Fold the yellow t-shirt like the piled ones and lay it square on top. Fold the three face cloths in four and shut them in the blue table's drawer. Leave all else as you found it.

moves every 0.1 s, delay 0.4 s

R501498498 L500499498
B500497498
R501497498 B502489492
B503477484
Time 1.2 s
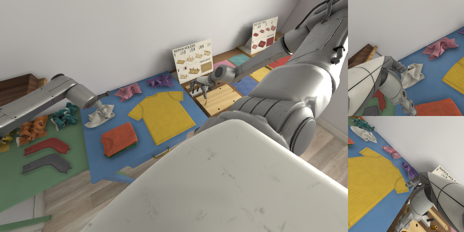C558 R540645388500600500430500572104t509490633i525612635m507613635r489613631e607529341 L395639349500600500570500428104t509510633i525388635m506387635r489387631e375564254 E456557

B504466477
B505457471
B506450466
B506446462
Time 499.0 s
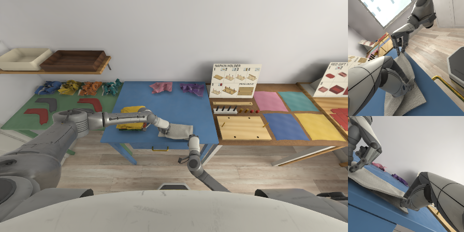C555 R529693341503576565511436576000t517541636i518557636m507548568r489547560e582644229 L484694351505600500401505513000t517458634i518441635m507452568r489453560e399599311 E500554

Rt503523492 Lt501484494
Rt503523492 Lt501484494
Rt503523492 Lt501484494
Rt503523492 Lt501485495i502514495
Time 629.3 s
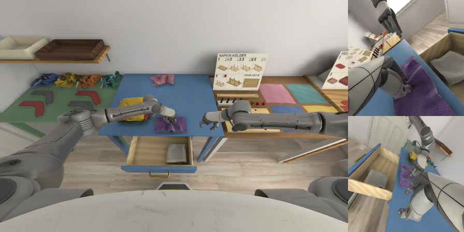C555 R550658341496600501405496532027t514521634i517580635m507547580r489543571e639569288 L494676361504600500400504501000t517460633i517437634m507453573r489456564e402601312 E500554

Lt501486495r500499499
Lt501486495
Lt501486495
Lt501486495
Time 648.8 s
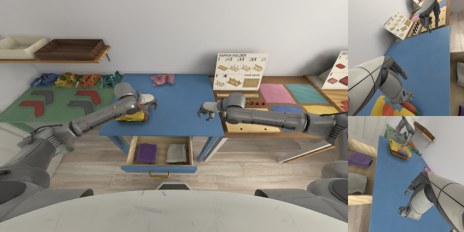C555 R546653358497600502421497561022t514524634i517578635m507547580r489543571e635578290 L465644365498600499430498429024t514477634i517422635m507453580r489456571e380603291 E500554

R486500535501518499500 L495501522502490500500
R485499536501518499500 L494501522502490500500
R484499538501517500500 L494502521501490499500
R485499536501516500500 L495502519501491499500
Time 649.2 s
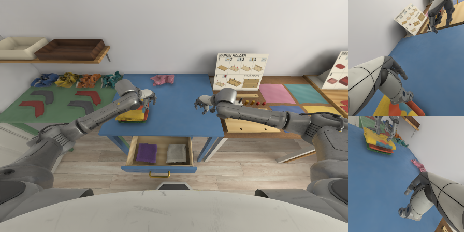C555 R542653373498600502438497579024t514523634i517579635m507547581r489543572e628586295 L463644376500600501442501418024t514477634i517422635m507453580r489456571e384605294 E500554

R490499522501511499500 L497501512
R496499507
hold
hold
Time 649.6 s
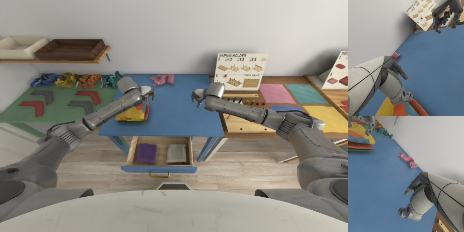C555 R537653389498600502460497592025t514523634i517579635m507547581r489543572e615594303 L460645385502600502455502411024t514477634i517422635m507453580r489456571e389607296 E500554

L500499499501499500500
R500500499
R500501500
R501500500
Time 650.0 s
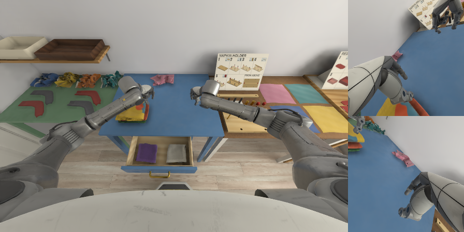C555 R535653393500600503466497594025t514523634i517579635m507547581r489543572e609596306 L460646387502600503457503410024t514477634i517422635m507453580r489456571e391608297 E500554

hold
hold
hold
hold
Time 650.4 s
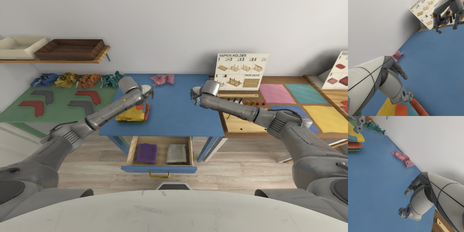C555 R535653393500600503466497594025t514523634i517579635m507547581r489543572e609597306 L460646388502600503458504409024t514477634i517422635m507453580r489456571e391608297 E500554

B504502500
B512505500
B521509499
B529513499
B536516499
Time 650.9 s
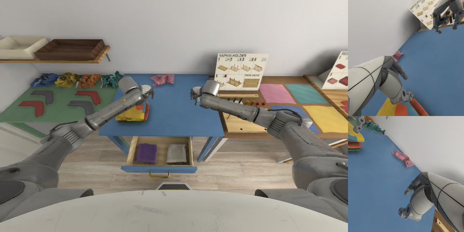C555 R535653393500600503466497594025t514523634i517579635m507547581r489543572e609597306 L460646388502600503458504409024t514477634i517422635m507453580r489456571e391608297 E500554

B542518499
B547520499
B550522499
B551523499
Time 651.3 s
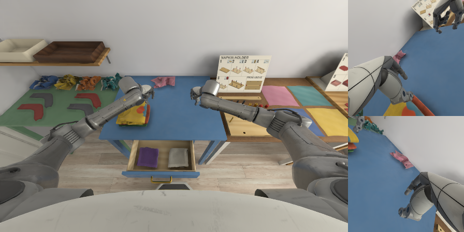C555 R535653394499600503466497594025t514523634i517579635m507547581r489543572e609597305 L460646388501600503458504409024t514477634i517422635m507453580r489456571e391608296 E500554

B551523499
B550522499
B547520499
B542518499
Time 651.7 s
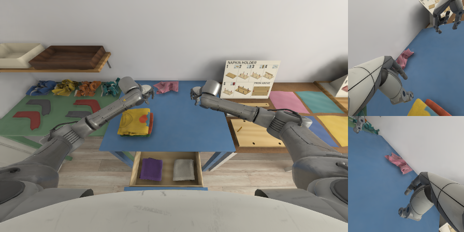C555 R535653393499600503466497594025t514523634i517579635m507547581r489543572e610597304 L460646388501600503458504409024t514477634i517422635m507453580r489456571e392608294 E500554

B536516499
B529513499
B521509499
B513505500
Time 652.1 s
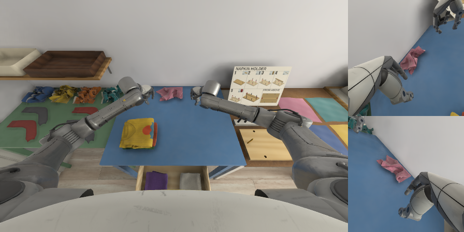C555 R535653392500600503466497594025t514523634i517579635m507547581r489543572e610597303 L460646387502600503458504409024t514477634i517422635m507453580r489456571e392608294 E500554

hold
hold
hold
hold
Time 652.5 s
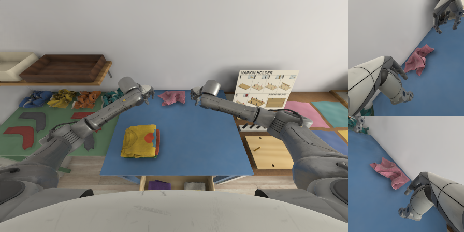C555 R535653392500600503466497594025t514523634i517579635m507547581r489543572e610597304 L460646387502600503458504409024t514477634i517422635m507453580r489456571e391608295 E500554

hold
hold
hold
hold
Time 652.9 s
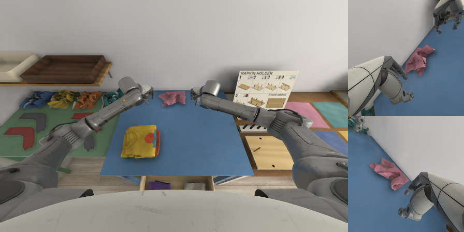C555 R535653393500600503466497594025t514523634i517579635m507547581r489543572e609597306 L460645388502600504458504409024t514477634i517422635m507453580r489456571e390608297 E500554

hold
hold
R506501499504495503500i499501500
R512503499509491505500
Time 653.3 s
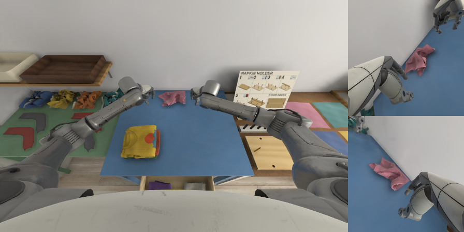C555 R535653393500600503466497594025t514523634i517579635m507547581r489543572e609597306 L460646388502600503458504409024t514477634i517422635m507453580r489456571e391608297 E500554

R515504499511489506500t500505500i500496500m500500499r500500499
R512504500511489507500t500501500i500499500
R509505502511489507500
R506507503511489507500t500504499i500496499
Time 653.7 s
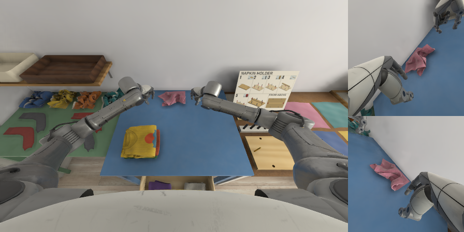C555 R537654393497600507462493592025t514523634i516580635m507547581r489543572e610597305 L460646388502600503458504409024t514477634i517422635m507453580r489456571e391608297 E500554

R504507504511489507500t500501500i500499500m500500501
R502507504510489507500t499500500i500501500
R499508505510490508500t500504500i500496500m500500499
R497508507509490509500t500500501i500500501m500501500
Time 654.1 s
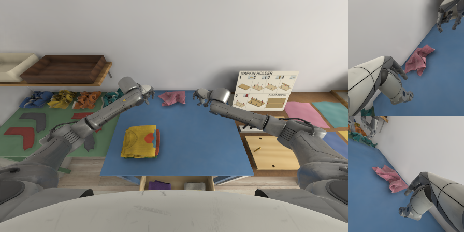C555 R540656395486597521449474582022t514524634i516578635m507547580r489543571e617599297 L460646388502600503458504409024t514477634i517422635m507453580r489456571e390608297 E500554

R492510509509490510500t500501500i500499500
R489510512509490510500t500507499i500493499m500500498r500500498
R485511513509490509500t500499500i500498500m500500501r500500501
R483510514509490509500r500500501
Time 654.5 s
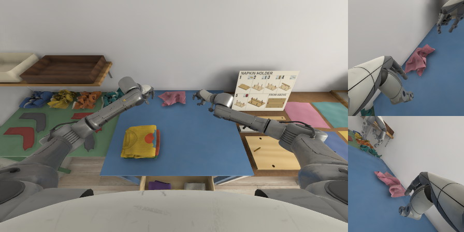C555 R540659397471590532441457569018t515527634i517576635m507547580r489543571e618601294 L460646388502600503458504409024t514477634i517422635m507453580r489456571e390608297 E500554

R481510514508491509500m500500502
R482508513507492507500
R488504507504495504500
hold
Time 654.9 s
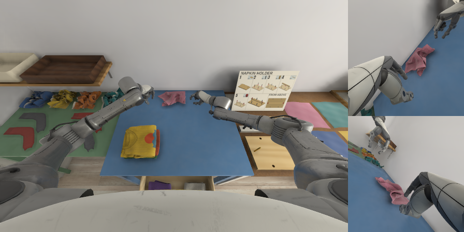C555 R535664403454581537439441553014t515530634i517573635m507547579r489543571e611600301 L460646388501600503458504409024t514477634i517422635m507453580r489456571e391608297 E500554

hold
hold
hold
R499499499
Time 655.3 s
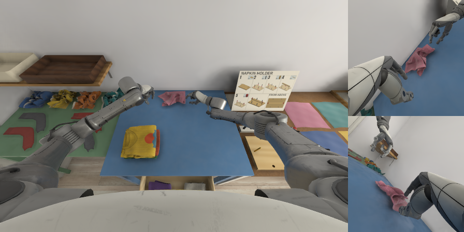C555 R529667408444573539440432542019t515526634i517574636m507547580r489543571e597602309 L460646387502600503458504409024t514477634i517422635m507453580r489456571e391608296 E500554

hold
R499497498
R499497498
hold
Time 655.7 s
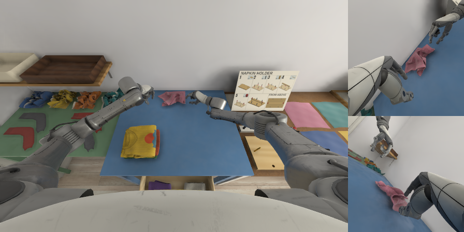C555 R529667408444573539440432542019t515526634i517574636m507547580r489543571e597602310 L460646388502600503458504409024t514477634i517422635m507453580r489456571e391608297 E500554

hold
hold
R494499502t500501500
R489499505501500500500
R486499507
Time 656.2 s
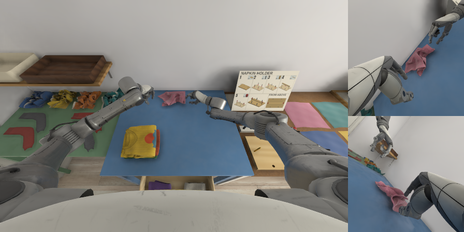C555 R528667408444573539440432542019t515526634i517574636m507547580r489543571e597602310 L460646388502600503458504409024t514477634i517422635m507453580r489456571e391608297 E500554

R487499506
R487499506
R487499506
R487499507
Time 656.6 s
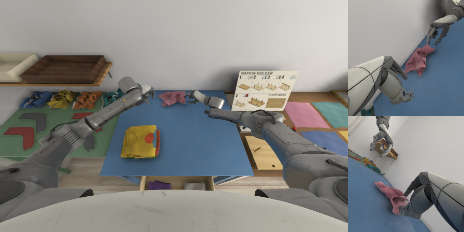C555 R525667410444573539440432542018t515527634i517574636m507547580r489543571e594602311 L460646388502600503458504409024t514477634i517422635m507453580r489456571e391608297 E500554

R487499506
R492498503
hold
hold
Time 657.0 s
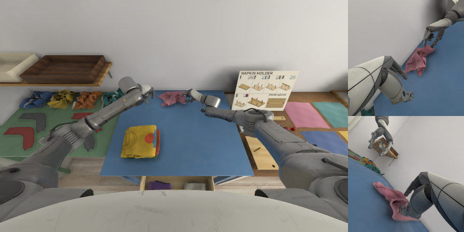C555 R520667413444573539440432541018t515527634i517574636m507547580r489543571e587603313 L460646388502600503458504409024t514477634i517422635m507453580r489456571e391608297 E500554

hold
hold
hold
R500499497
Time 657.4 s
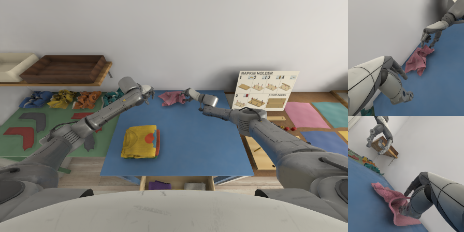C555 R517667415444573539440432542018t515527634i517574636m507547580r489543571e582603315 L460646387502600503458504409024t514477634i517422635m507453580r489456571e391608297 E500554

R501498496
hold
hold
R500499498
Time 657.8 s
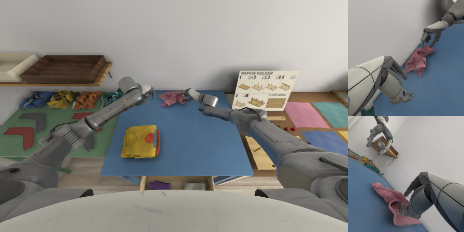C555 R517667415444573539440432542018t515527634i517574636m507547580r489543571e582603315 L460646387502600503458504409024t514477634i517422635m507453580r489456571e391608297 E500554

hold
hold
Rt500502500i499497500
Rt500505499i500496499m500500499
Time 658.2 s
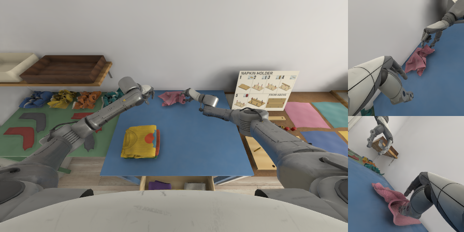C555 R517667414444573539440432542018t515527634i517574636m507547580r489543571e583603315 L460646388502600503458504409024t514477634i517422635m507453580r489456571e391608297 E500554

Rt500501500i500499500m499500500
Ri500499500
Rt500501500i500499500
Rt500503499i500497499
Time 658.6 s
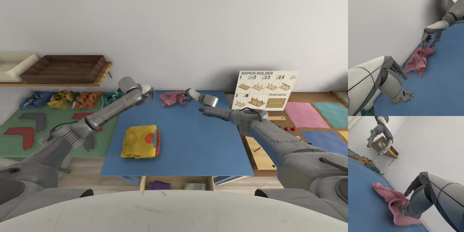C555 R517667414444573539440432542016t515528634i516573636m507547580r489543571e583603315 L460646388502600503458504409024t514477634i517422635m507453580r489456571e391608297 E500554

Rt500501500i499500500m501500500
Rt500501500i500499500
Rt500506499i500494499m500500498r500500498
Rt501514496i502486496m500500496r500500497
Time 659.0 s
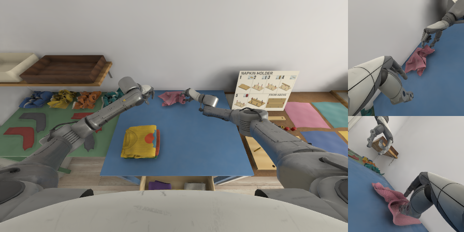C555 R517667414444573539440432542014t515530634i517572635m506547580r489543571e583603315 L460646388502600503458504409024t514477634i517422635m507453580r489456571e391608297 E500554

Rt500499500i500501500m500500499r500500499
Rm500500502r500500502
Rt499494502i499506502
Rt500501500i500499500r500500501
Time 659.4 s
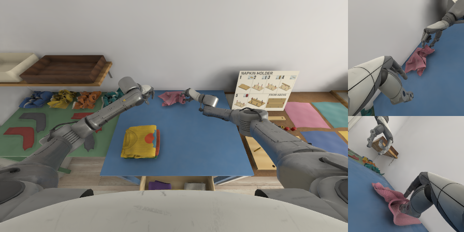C555 R517667414444573539440432542008t516534633i517568635m507547579r489543570e583603315 L460646388502600503458504409024t514477634i517422635m507453580r489456571e391608297 E500554

Rt500499501i500502501
Rt500501501i499499501
Rt500503499i500497499
Rt500501500i499499500
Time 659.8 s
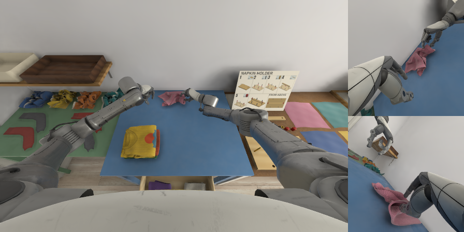C555 R517667414444573539440432542009t516533634i517569635m507547580r489543571e583603315 L460646388502600503458504409024t514477634i517422635m507453580r489456571e391608297 E500554

Rt500502500i500497500
Rt500502500i500497500
Rt500499500i500499500
Rt500499500i500499500
Rt500501500i500498500
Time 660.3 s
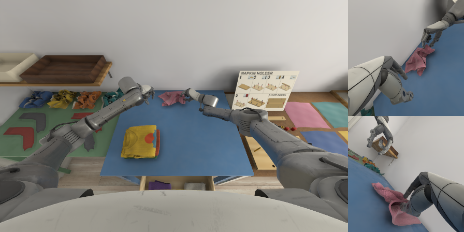C555 R517667414444573539440432542006t516535634i517567635m507547580r489543571e583603315 L460646388502600503458504409024t514477634i517422635m507453580r489456571e391608297 E500554

Rt500502500
Rt500499500i500499500
Rt500502500i500499500
Rt500504499i501496499
Rt500499500i500500501
Rt500501500i500498500
R499498499
Rt500509498i501491497m500500498r500500498
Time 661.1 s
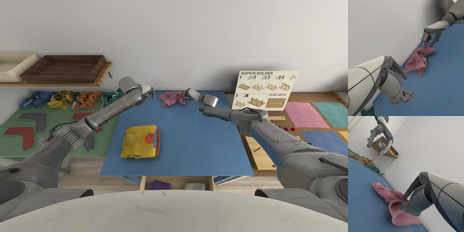C555 R517667414444573539440432542003t516536634i517563635m507547580r489543571e583603315 L460646388502600503458504409024t514477634i517422635m507453580r489456571e391608297 E500554

Rt501515496i502486495m500500496r500500497
Rt501516495i502485494r500500497
Rt501514495i502486494m500500497r500500497
Rt501514495m500500497r500500497
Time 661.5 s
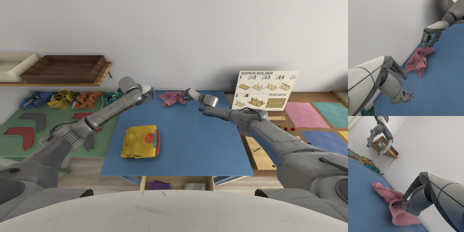C555 R517667415444573539440432542000t516538634i517561635m507547580r489543571e582603315 L460646388502600503458504409024t514477634i517422635m507453580r489456571e391608297 E500554

Rt501514495m500500497r500500497
Rt501514495m500500497r500501497
Rt501514495m500500497r500501497
Rt501514495m500500497r500501497
Rt501514495m500500497r500501497
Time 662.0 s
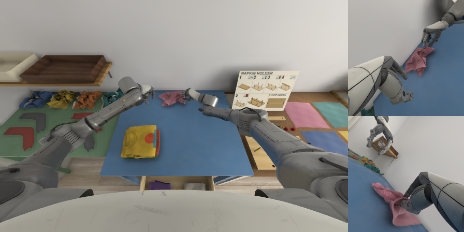C555 R517667415444573539440432542000t517542633i518558635m507547575r489543567e582603315 L460646388502600503458504409024t514477634i517422635m507453580r489456571e391608297 E500554

Rt501514495m500500497
Rt501514495m500501497r500501499
Rt501514495r500502499
Rt501514495
Rt501514495
Rt501514495
R499492497499502499500t501514495 L498498496500499499500
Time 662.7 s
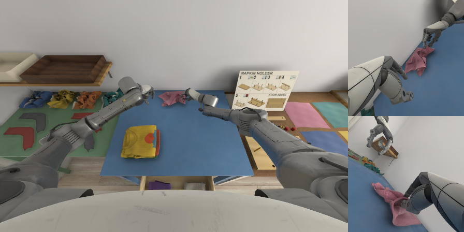C555 R517667415444573539440432542000t517542633i518558635m507548569r489545561e582603315 L460646388502600503458504409024t514477634i517422635m507453580r489456571e391608297 E500554

R498481496497504497500t501514495 L495497493499497497500
R498474494497504496500t501514495 L493496491498496496500
R497472493497503496500t501514495 L494496490498497496500
R497473492497503496500t501514495 L495497490499497497500t500499500
R497473493497503497500t501514495 L495498491499497497500
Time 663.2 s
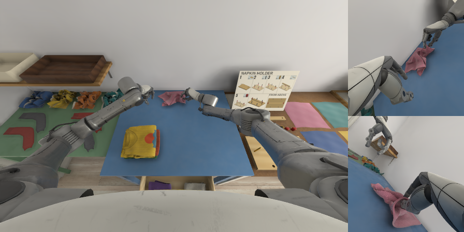C555 R517665414446574539440433544000t517542633i518558635m507548568r489547560e584603314 L460645387503600503459504409024t514477634i517422635m507453580r489456571e390608296 E500554

R498474493498503497500t501514495 L496498491499497497500
R498474492498504497500t501514495 L496498491499497497500
R497475490497506498500t501514495 L496498492499497496500t500497500i500503500
R497475489497508498500t501514495 L496498492499497495500t500501500i499500500
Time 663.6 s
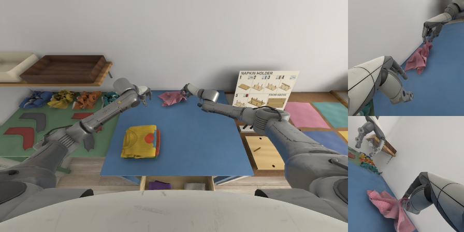C555 R516654412452579538438439550000t517542633i518558634m507548568r489547560e597599312 L457644383508600501464504407023t514477634i517422635m507453580r489456571e387609293 E500554

R498476489497508498500t501514495 L497498492499497496500t500501500
R498476488498507498500t501514495 L498498492499497496500t500501500i499500500
R498476488498507498500t501514495 L498499492499498496500i500501500
R498477487498507498500t501514495 L498499493500498496500i500501500
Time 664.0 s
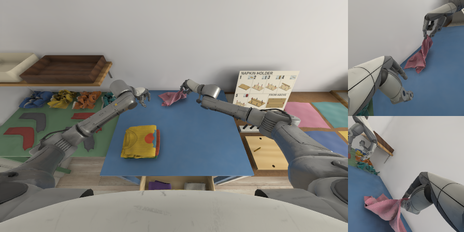C555 R515644409458582538440443557000t517542633i518558634m507548568r489547560e603599308 L455644380513599500468504405021t514475634i517423635m507453580r489456571e385611289 E500554

R498476487498507498500t501514495 L498499493500498496500
R498477486497507498500t501514495 L498498492500497496500
R499476486497507498500t501514495 L498498492499497497500t500499500
R499477486498507498500t501514495 L498499492499498497500
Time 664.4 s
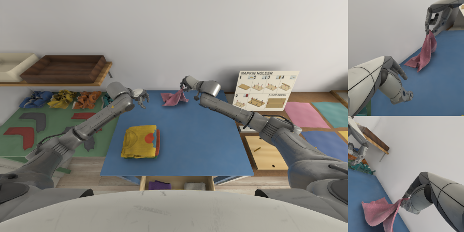C555 R514634405465585539445448565000t517542633i518558634m507548568r489547560e604604303 L455643377520598499472505404022t514476634i516423635m507453580r489456571e384612285 E500554

R499477486498507498500t501514495 L498499493500498496500
R499478485497507498500t501514495 L498499492500497496500i500501500
R499478485498507498500t501514495 L499499491499497496500t500498500i500503500
R499478485498507498500t501514495 L500498491499497495500t500500501i500501500
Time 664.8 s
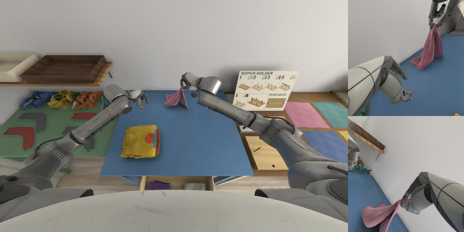C555 R514624399472588539451452573000t517542633i518558634m507548568r489547560e605606302 L454643374525597499476506403022t514476634i516423635m507453580r489456571e382614281 E500554

R499478485498508499500t501514495 L500498492499498495500t500499500
R499478484498508499500t501514495 L500498492499498495500
R499480483498507499500t501514495 L500499491499497495500
R499480483498507499500t501514495 L500499491499497495500
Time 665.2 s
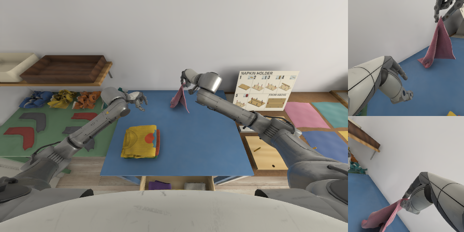C555 R514616393478589539458455579000t517542633i518558634m507548568r489547560e604605303 L454643371531595500480506402020t514474634i516424636m507453580r489456571e381616277 E500554

R500479483498508499500t501514495 L501498491499497495500
R500479483499508499500t501514495 L501498491499497495500i500501500
R499480483499508499500t501514495 L501498491499497494500
R499481482498508499500t501514495 L501499491498497494500
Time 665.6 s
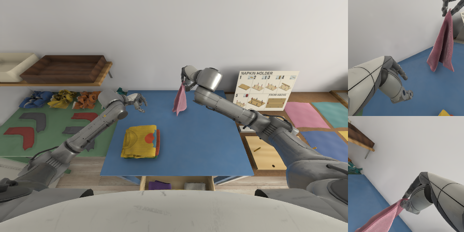C555 R514607387484591539467458584000t517542633i518558634m507548568r489547560e602605304 L454642368538593500485506401020t515474634i516424636m507453580r489456571e381617272 E500554

R499481481498509499500t501514495 L501499490498497494500
R500482481498510499500t501514495e485493513 L501499489498497493500
R500483479498509499500t501514495 L502498489499497493500
R500484479499507499500t501514495 L502498488499497494500
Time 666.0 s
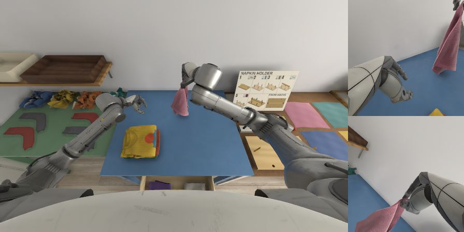C555 R514599380489592539477460589000t517542633i518558634m507548568r489547560e599604307 L454642365545589500490505401019t515474634i516424636m507453580r489456571e380620268 E500554

R499485478499506500500t501514495 L502498488498497494500
R500486478499506500500t501514495 L501498488498498494500i500501500
R500487477500507499500t501514495 L502498487498498494500
R499490476500507499500t501514495e490487512 L502498486498497493500
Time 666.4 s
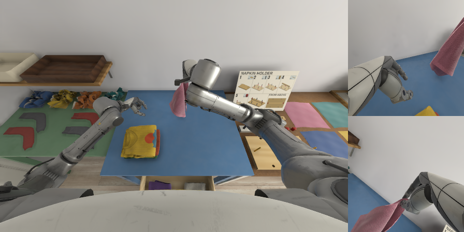C555 R514591372495593538488462592000t517542633i518558634m507548568r489547560e593602312 L455641361554584500495504400019t515474634i516424636m507453580r489456571e381622262 E500554

R499493482499505499500t501514495e498483512 L502498490499498494500
Rt501514495e500489507 L501499495
Rt501514495
Rt501514495
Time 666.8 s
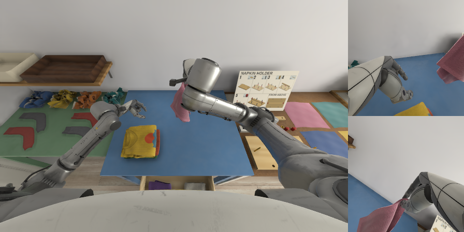C555 R514586363498593538497462593000t517542633i518558634m507548568r489547560e587602315 L456641356561579500499501400019t515474634i517425636m507453580r489456571e381624256 E500554

Rt501514495
R501499498t501514495
Rt501514495
R502500498t501514495 L502499498
